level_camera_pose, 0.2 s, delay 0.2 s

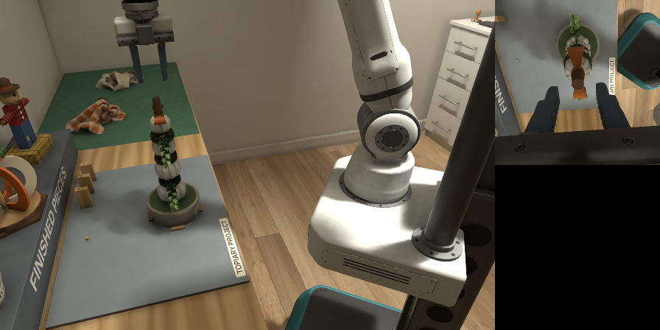R -213 273 773, 0 100 0, 97 0 26, 41. Base. Camera 668, -1 55 83, 100 2 0
R447568443500600500597500526041 B500500500

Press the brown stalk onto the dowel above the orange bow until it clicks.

R443557456500600500597500526041
